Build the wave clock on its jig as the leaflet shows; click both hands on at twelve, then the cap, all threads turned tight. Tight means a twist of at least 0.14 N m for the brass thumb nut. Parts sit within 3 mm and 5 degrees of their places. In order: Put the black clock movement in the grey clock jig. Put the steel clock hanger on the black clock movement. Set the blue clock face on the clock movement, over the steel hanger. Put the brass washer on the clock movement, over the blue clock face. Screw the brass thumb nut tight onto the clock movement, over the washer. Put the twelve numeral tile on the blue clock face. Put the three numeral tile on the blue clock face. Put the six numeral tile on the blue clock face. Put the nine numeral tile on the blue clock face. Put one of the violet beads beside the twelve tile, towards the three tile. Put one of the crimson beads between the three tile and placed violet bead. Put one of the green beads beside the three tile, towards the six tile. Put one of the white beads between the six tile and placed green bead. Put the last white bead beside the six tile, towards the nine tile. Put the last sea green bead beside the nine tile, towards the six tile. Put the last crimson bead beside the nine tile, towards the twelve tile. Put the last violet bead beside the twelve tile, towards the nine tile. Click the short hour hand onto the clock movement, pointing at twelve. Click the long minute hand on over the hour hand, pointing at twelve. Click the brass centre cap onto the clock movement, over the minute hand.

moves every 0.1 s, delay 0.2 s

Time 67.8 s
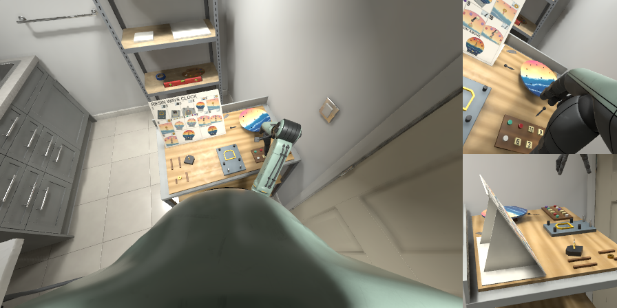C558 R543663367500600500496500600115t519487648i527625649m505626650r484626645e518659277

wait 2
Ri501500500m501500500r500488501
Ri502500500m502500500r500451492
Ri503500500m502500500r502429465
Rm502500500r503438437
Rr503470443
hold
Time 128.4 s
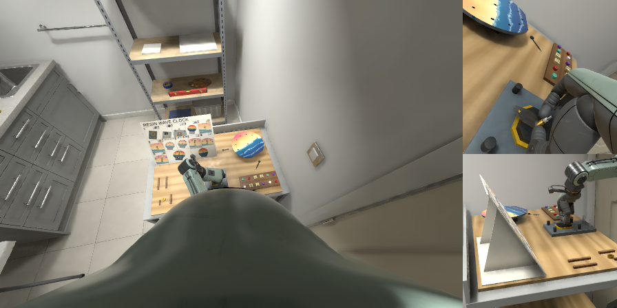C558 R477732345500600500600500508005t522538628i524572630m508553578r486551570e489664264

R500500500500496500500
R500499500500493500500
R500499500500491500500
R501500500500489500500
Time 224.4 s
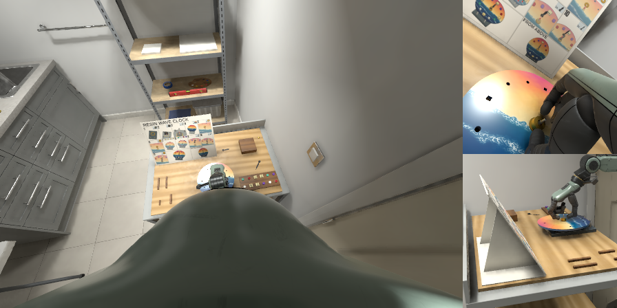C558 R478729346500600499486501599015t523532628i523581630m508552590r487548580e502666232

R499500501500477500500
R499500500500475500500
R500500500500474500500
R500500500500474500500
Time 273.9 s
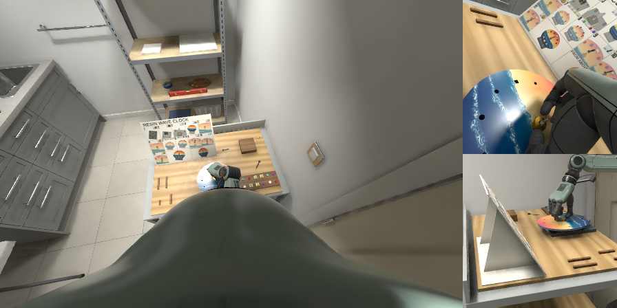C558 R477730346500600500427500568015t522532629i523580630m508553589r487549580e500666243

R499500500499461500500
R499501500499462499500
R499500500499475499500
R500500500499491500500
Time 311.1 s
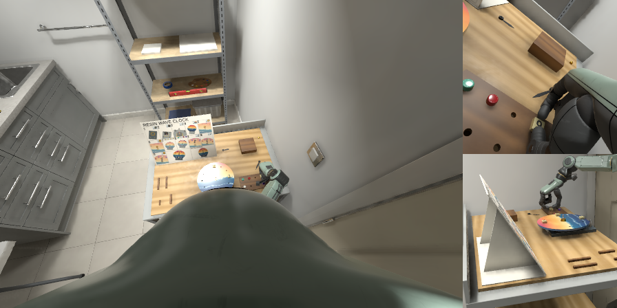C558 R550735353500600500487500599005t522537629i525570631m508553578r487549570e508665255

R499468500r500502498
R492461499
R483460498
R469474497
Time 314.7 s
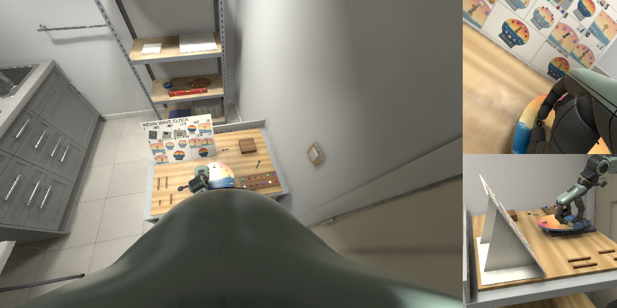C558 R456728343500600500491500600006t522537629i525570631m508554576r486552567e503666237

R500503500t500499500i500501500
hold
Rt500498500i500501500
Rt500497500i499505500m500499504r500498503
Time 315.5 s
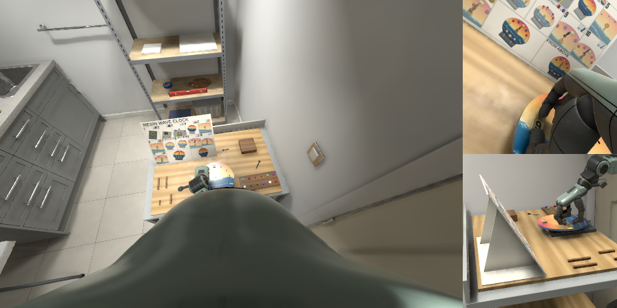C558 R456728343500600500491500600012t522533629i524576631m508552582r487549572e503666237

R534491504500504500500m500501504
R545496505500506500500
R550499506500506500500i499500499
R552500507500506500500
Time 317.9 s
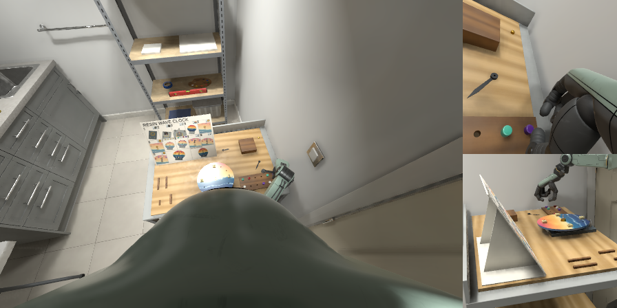C558 R571731356499600500539501592011t522535629i523578630m508553589r487548579e511665258

hold
R499502500t500501500i500499500
R500509500t500501499
R500517500t501504499i501496499m500500498r500501498
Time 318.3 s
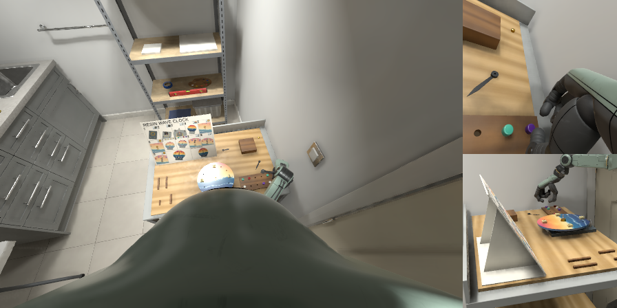C558 R571731356500600500539500592011t522535629i523578630m508553589r487548579e511665259

R500517500t500500499i500499500m499500500r500500501
R500513500t500502499i500497499m500500499r500500499
R500506500t500499501i500501501m500500501r500500501
Rt500500501i500499500
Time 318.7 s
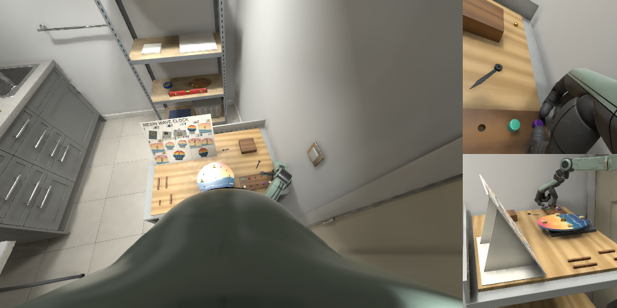C558 R571738356500600500539500592008t522537628i524576630m508553588r487548579e512664259

Ri500501501m500500501r500500501
hold
Rt500501500i500499500
Rt500505500i501495500
hold
Ri501495500
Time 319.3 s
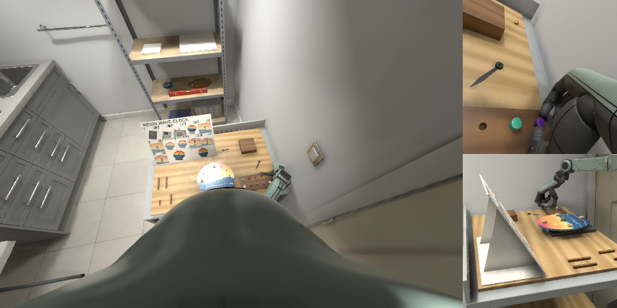C558 R571739356500600500539500592008t522537629i524575631m508553589r487548580e512664259

Rt500498500i499500500
Rt500501498i500497498m500500499r500500499
R500501500t501504497i501494497m500500496r500500497
Rt501508496i502492496r500500496
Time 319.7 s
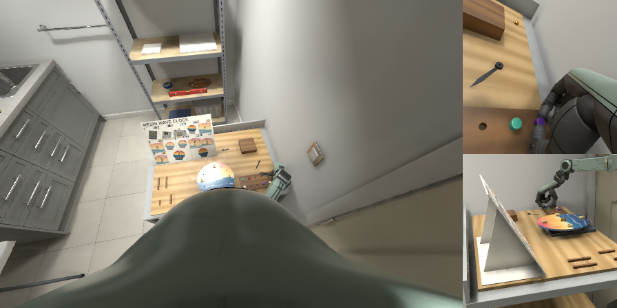C558 R571739356500600500539500592004t522539629i524572631m508553589r487548580e512664259

Rm500500496
Rt501508497i501493497m500500496r500500497
Rm500500496r500500497
Ri501492497m500500496r500500497
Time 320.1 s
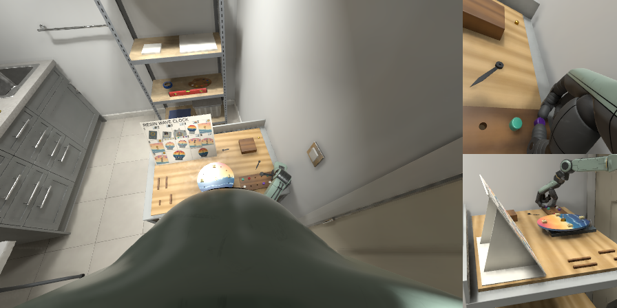C558 R571739356500600500539500592001t523541627i525570630m508553585r487548576e512664259

Rm500500496r500501497
R500499500r500501497
R500496500m500500497r500501497
R500492500m500501497r500501497
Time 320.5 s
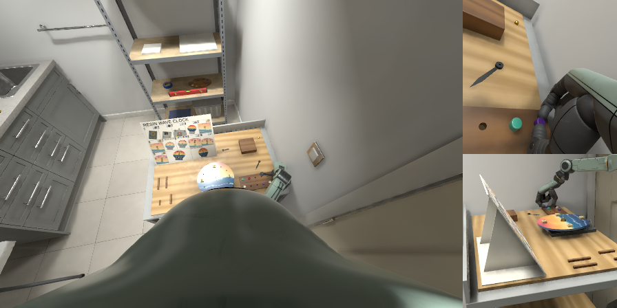C558 R571739356500600500539500592001t523541628i525570630m508553580r487549572e512664259

R500489500
R499487500
R497478500500499500500i501492496r500502499
R493471501500498500500
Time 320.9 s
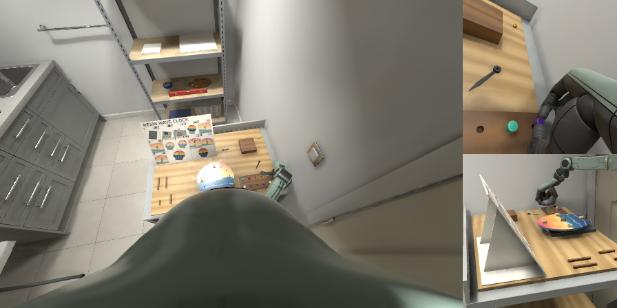C558 R571735356500600500539500592002t523541628i525570631m508554576r487550569e512665259

R476479503500495500500
R458492505500490500500
R450499506499488500500
R449500507500488501500
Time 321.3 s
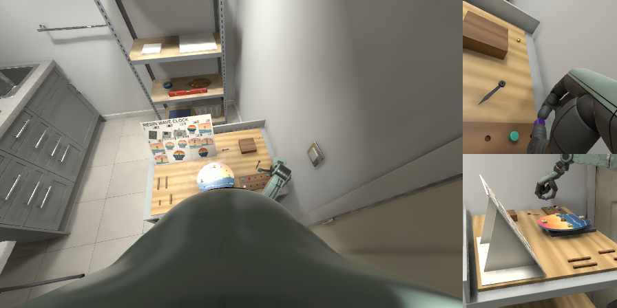C558 R563726357500600500533500594002t523541628i524570630m508554576r487552568e509665257

R448501506500488501500
R449501506500488501500
R449501506500488501500
R449500507500488501500
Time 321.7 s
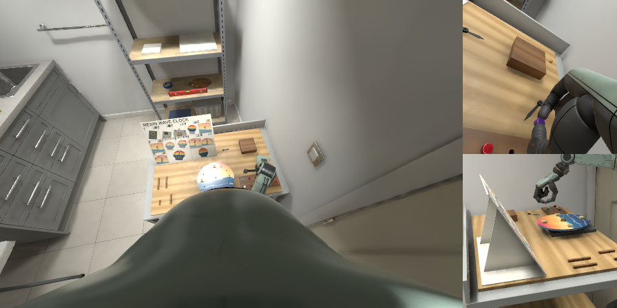C558 R540725360501600500515500599002t523541628i524570630m508554576r487552568e504666252

R448500507500488501500
R448501506500488501500
R449501506500488501500
R449500507501488501500
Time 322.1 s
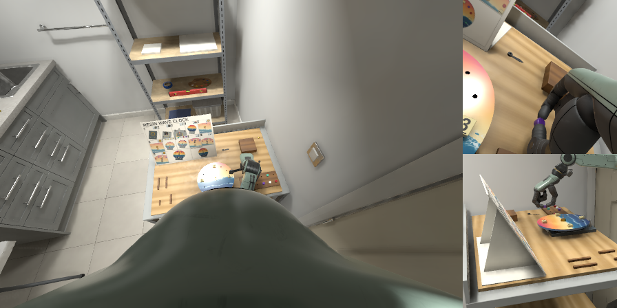C558 R517725363501600499497501600002t523541628i524570630m508554576r487552568e502666250

R450500507501488502500
R453500506500488502500
R462500505500491501500
R472500504500494501500
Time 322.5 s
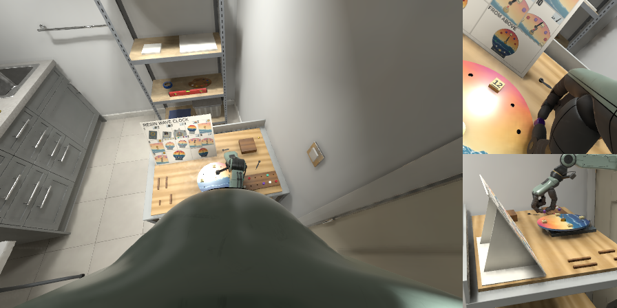C558 R495726366501600500479500598002t523541628i524570630m508554576r487552568e501666251

R485500502500496501500
hold
hold
hold
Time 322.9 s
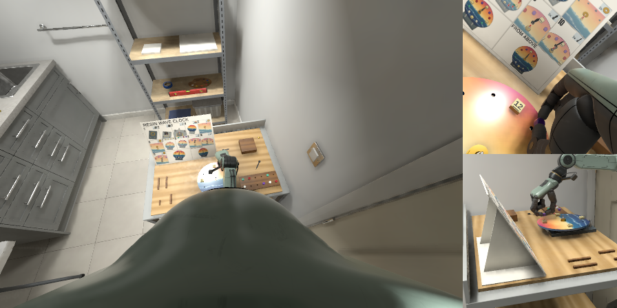C558 R485726367501600500470500595002t523541628i524570630m508554576r487552568e500666253

R500505500
R500510500
R500510500
R501506500
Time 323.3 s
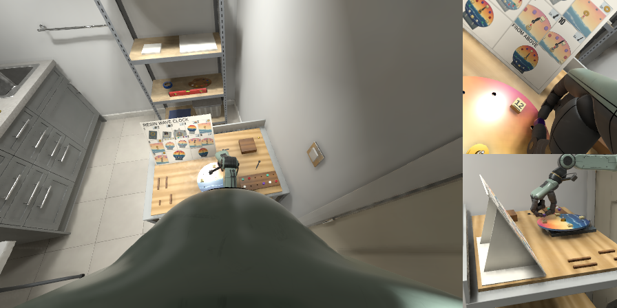C558 R485727367500600500470500595002t523541628i524570630m508554576r487552568e500666253

R500503500
R500501500
hold
hold
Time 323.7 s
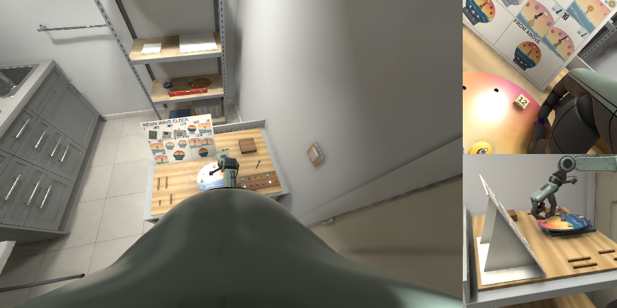C558 R485730367500600500470500595002t523541628i524570630m508554576r487552568e500666254

R500501500t500506498i501494496
R500503500t500502499i500498499
Rt500499500i500501500
hold
Rt500499500i500501500
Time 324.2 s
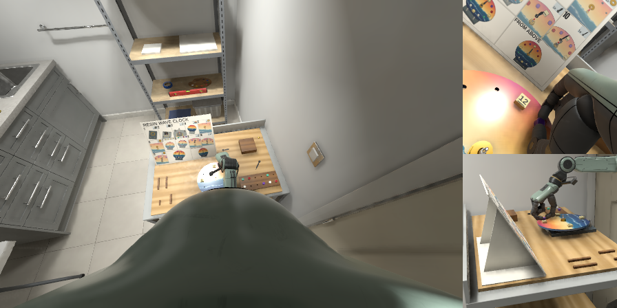C558 R485730367500600500470500595002t522541628i524570630m508554576r487552568e500666254

R500499500t500499500i500501500
R500493500t500497500i499503500
R502486499t500496501i499504500
R510487496500496500500t500497500m500499502r500499502
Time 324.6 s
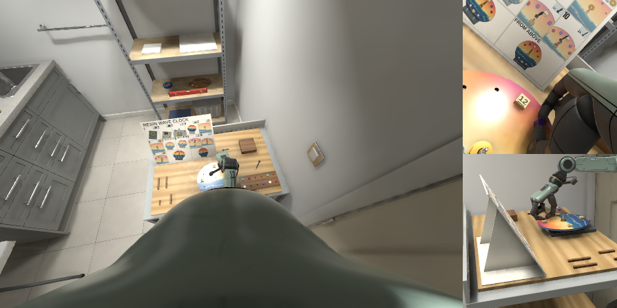C558 R485730367500600500470500595005t522539628i524572631m508554576r487552568e500666254

R520493492500492500500t500499500i500502500m500499507r500498506
R530500488500488500500t500501500i500501500r500497508
R538504486500485500500m500500507r500498508
R541506485499484500500m500500507r500499506
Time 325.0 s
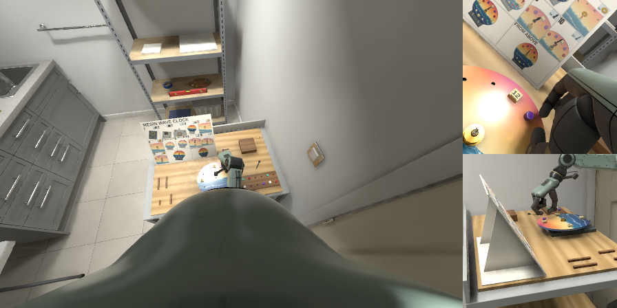C558 R491725364500600500462500593009t522536628i524575631m508553580r487550571e501666252

R541507485499484500500
R542508485499484500500m500500504r500500502
R542507485500484499500
R539506486500485499500
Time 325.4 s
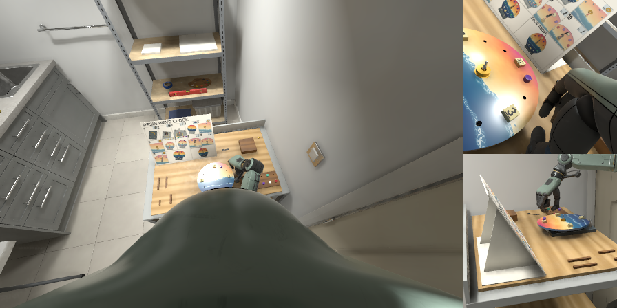C558 R509728357499600500441499581009t522536629i524576631m508553588r487549579e503666254

R534506487499486499500
R527504490499489499500
R520503493499492499500
R510502496
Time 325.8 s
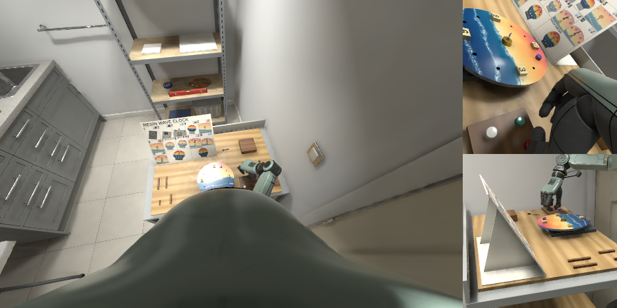C558 R525731351499600501424499565008t522536629i524576631m508553589r487549579e509665260

hold
hold
R500500500
R500502500
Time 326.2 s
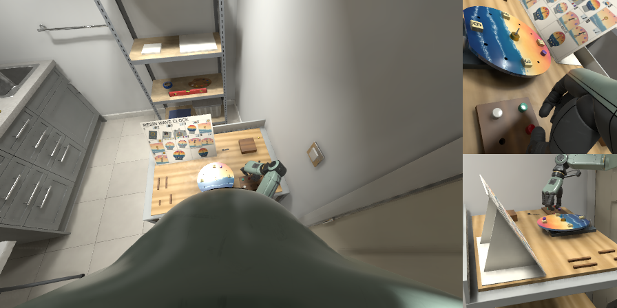C558 R529731350500600501421500562008t522536629i524576631m508553589r487549579e512664262

R500509500
R500517500
R500517501
R500512500
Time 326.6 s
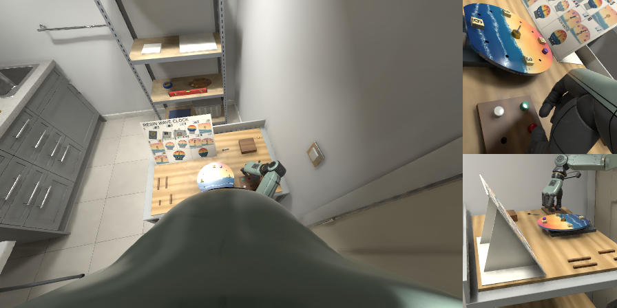C558 R529734350500600500421500562008t522536629i524576631m508553589r487549579e512664262

R500506500500499500500
hold
hold
Rt500501500i500498500
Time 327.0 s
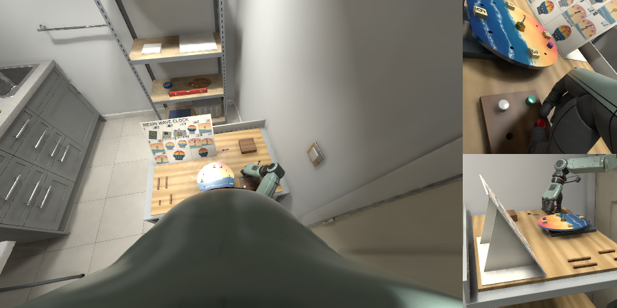C558 R530739350500600500421500561008t522536629i524576631m508553589r487549579e513664264

Rt500504500i501495500
hold
Ri501495500
Rt500502500i500495500
Rt500500499i500498499
Rt501503497i501495497m500500496r500500497
